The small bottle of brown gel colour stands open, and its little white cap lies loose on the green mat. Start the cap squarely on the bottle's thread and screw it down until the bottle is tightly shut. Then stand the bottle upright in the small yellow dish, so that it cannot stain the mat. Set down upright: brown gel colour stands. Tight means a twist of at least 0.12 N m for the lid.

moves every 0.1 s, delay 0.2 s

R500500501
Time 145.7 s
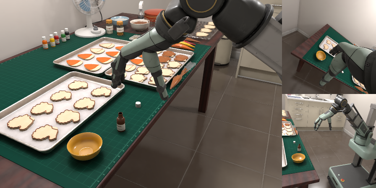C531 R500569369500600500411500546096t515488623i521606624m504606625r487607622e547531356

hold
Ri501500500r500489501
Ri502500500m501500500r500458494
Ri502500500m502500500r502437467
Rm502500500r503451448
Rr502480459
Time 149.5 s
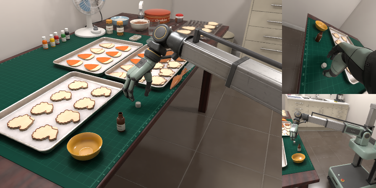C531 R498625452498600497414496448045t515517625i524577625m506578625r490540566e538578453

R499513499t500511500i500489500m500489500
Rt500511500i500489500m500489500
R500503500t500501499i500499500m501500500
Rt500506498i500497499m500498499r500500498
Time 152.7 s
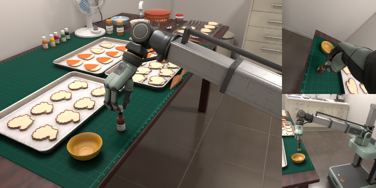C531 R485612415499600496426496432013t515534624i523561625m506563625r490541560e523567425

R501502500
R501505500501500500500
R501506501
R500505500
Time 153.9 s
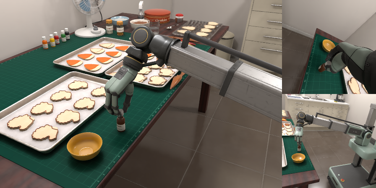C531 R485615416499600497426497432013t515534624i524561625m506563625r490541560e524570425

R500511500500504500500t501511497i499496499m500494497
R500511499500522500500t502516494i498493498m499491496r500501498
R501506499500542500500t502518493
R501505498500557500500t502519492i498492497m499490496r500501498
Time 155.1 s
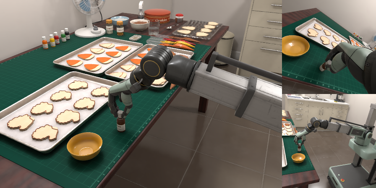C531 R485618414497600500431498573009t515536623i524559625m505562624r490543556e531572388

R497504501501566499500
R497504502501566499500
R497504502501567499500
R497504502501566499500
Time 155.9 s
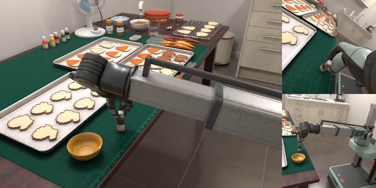C531 R483618415500600504567497574010t515536623i524559625m505562624r490543556e491572383

R501495499500458499500t502518493i498492497m500490496r500500499
R502497498500441499500t501515495i498493498m500491497
R503498499500434500500t501518493i498492497m500490496
R503498499500432500500t502520492i498490496m500489495
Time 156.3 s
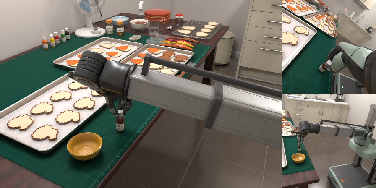C531 R483617415500600503539497592010t515536623i524560625m505562624r490543556e500571380

R503498500501432501500t502522491m500488495
R503499500501432501500
R503499500501432502500
R502498501500432502500
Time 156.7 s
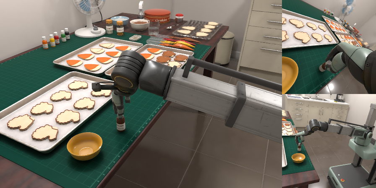C531 R484617414499600501460498592010t515536623i523560625m505562624r490543555e522571382

R502498502500433502500
R502498503500433502500
R501498504500432502500
R500497504499432502500
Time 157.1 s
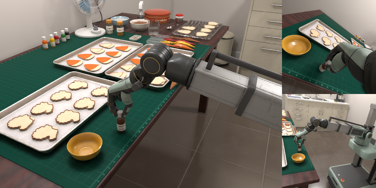C531 R485617414498600499406498535010t515536623i523560625m505562624r490543555e535571397

R500497504499432501500
R500498503499432501500
R499499503499438501500
R499499503499457501500
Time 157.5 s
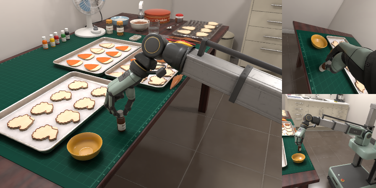C531 R485616415499600498410498457010t515536623i523560625m505562624r490543555e530571418

hold
hold
R500498500t500515495i499494498m501492497
Rt500514495
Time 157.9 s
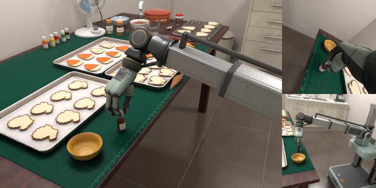C531 R485616416499600497432497427010t515536623i523560625m505562624r490543555e522571426

hold
hold
hold
hold
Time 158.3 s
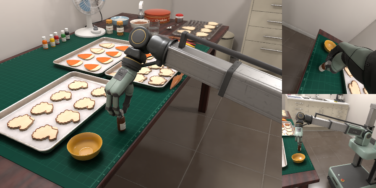C531 R485616415499600497432497427011t515535623i524560625m507562625r490543555e522570426

hold
R500506500500500501500t501517494i499493498m499491496
R501513500501504503500t501518494m499490496
R501513499501522502500
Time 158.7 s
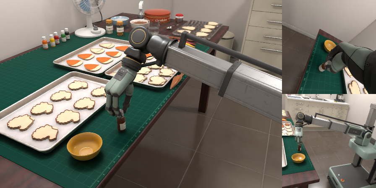C531 R485616415499600497432497427011t515535623i524560625m506562625r490543555e522571426

R501508498501543501500t501519493i498492497m500490496
R500507498501559500500t502522491i498491497m500488495
R499507498501565500500t503525489i498490496m500487494
R499507498501566500500t504526489i498490496m499486494
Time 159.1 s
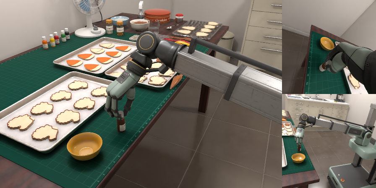C531 R485618415496600499409496459010t514536623i524559624m506562624r490543555e531573417

R498506498500566501500
R497506498500567501500
R497506498501567501500
R496506498501567500500
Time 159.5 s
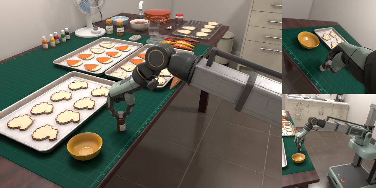C531 R485618414497600502407497536009t514536623i524559624m506562624r490543555e535573396

R496506499501567500500
R496506500501567500500
R496506501501568499500
R496506502501568499500
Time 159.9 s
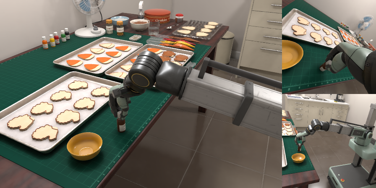C531 R484618414499600503460497592009t512536623i524558624m506563624r490543555e522573381

R496506502500568499500t509525489i498491497
R497506503500567499500
R498506503500564499500t510525489i498493498m500483493
R498506502500545499500
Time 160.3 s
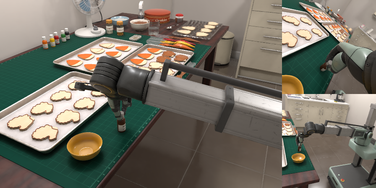C531 R483619414502600503538497592009t511537623i523557624m506564624r490543555e499573380

R498505501500524499500
hold
hold
Rt510525489
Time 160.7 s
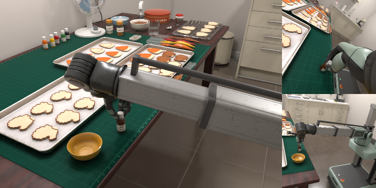C531 R483618415503600503570496571009t512537623i523557624m508564624r490543555e488573385

R499504500t510524489m498484493
R499495499499497500500t510523491m498484494
R496484497499494500500t508522491i499493497
R490471490500492500500t504521492m499486495
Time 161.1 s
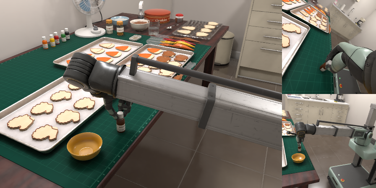C531 R483618414504600502570496571009t517536623i523559625m507563624r490543555e488572385

R483462482500491500500t498520492i498488496m499491496
R475464472500490500500t495513496i498491498m500495498
R470471466500490501500t494512496i498492498m500496498
R466480462500490500500t495514495m500495498
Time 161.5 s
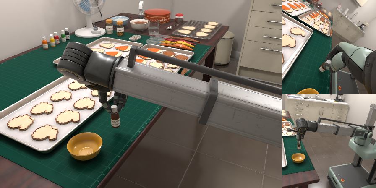C531 R478607409504600502562496578009t521536624i524561625m505560624r490543555e485563378

R465487460500490500500t497517493i499492497m500493497
R466494461500491500500t498514495i499493498
R469500464500491500500t499513495i499494498m501493497
R476506472500491500500
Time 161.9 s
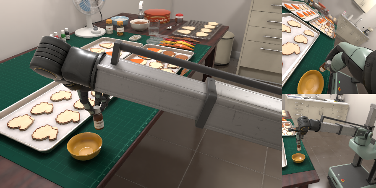C531 R466602396503600503553496585010t517536624i524560625m505562624r490543555e477558365

R483509480499491500500
R491507490499494500500
hold
Rt498513495
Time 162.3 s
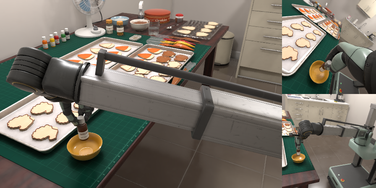C531 R459604387503600503544496590011t517535624i524560625m506562624r490543555e473560357

hold
hold
hold
hold
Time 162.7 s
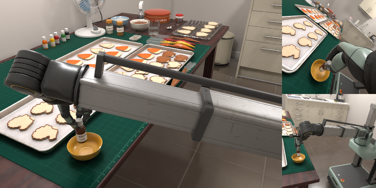C531 R458605387503600503543496590011t516535623i524560625m507562625r490543555e473560357

hold
hold
R503511502502499502500
R505522502503499504500
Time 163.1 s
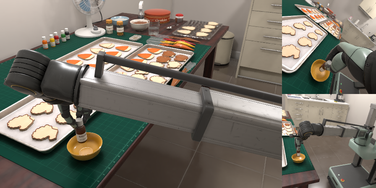C531 R458605387503600503543496590011t516535623i524560625m507562625r490543555e473560357

R505528501503500504500
R503525501
R501519501
R500513501
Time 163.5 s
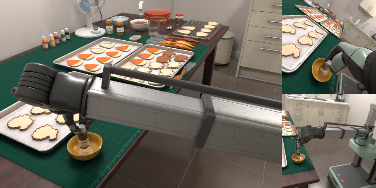C531 R459613387500600506543495590011t516535623i524560625m507562625r490543555e476568356

R500507501
hold
hold
Rt499510497i499497499m500494498
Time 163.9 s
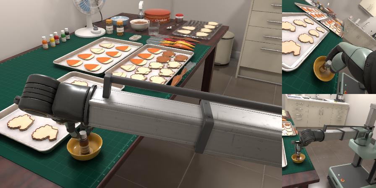C531 R459616388499600506543495590011t516535623i524560625m507562625r490543555e476571356

Rt500503499i500499499m500498499
R501499500t500499500i500501500m500501500
hold
Ri500501500m500501500
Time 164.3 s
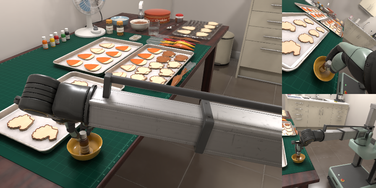C531 R459616388499600506543495590013t516534624i524561625m507563625r490543555e476571356

R500498501t500499500i500501500m500501500
R500490501t500497500i500503500m500503500
R500480501t500491500i500509500m500507500r500499503
R500467501t499489500i500511500m500510500r500499505
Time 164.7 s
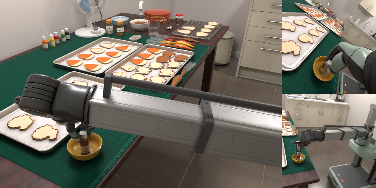C531 R460615388499600506543495590017t516532624i524562625m507565625r490543555e476570356

R500459501t499489500i500510500m500509500r500499506
R500459501m500504500r500499506
R500465501r500499505
R500478501r500499504
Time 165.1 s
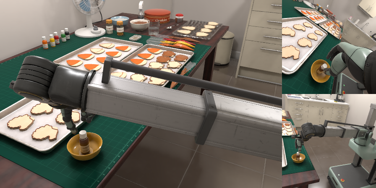C531 R459603388499600506543495590040t515520624i524575625m507575625r490541562e476559356

R501489500
hold
hold
hold
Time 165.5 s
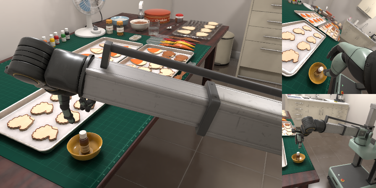C531 R460598388499600506543495590041t515519624i524575625m507575625r490540566e476554356

R500500501
hold
hold
hold
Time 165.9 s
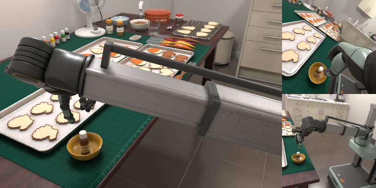C531 R460598388499600506543495590041t515519624i524575625m507575625r490540566e476554356

hold
hold
hold
hold
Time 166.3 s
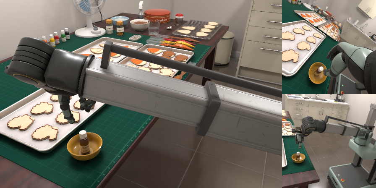C531 R460598388499600506543495590041t515519624i524575625m507575625r490540566e476554356

hold
hold
hold
hold
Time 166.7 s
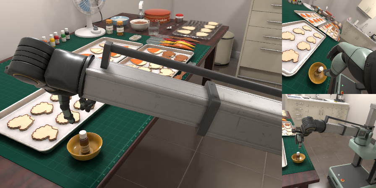C531 R460598388499600506543495590041t515519624i524575625m507575625r490540566e476554356

hold
hold
hold
hold
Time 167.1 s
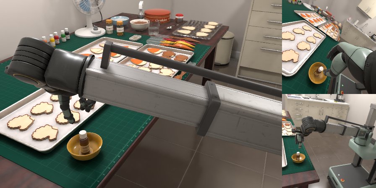C531 R460598388499600506543495590041t515519624i524575625m507575625r490540566e476554356

done
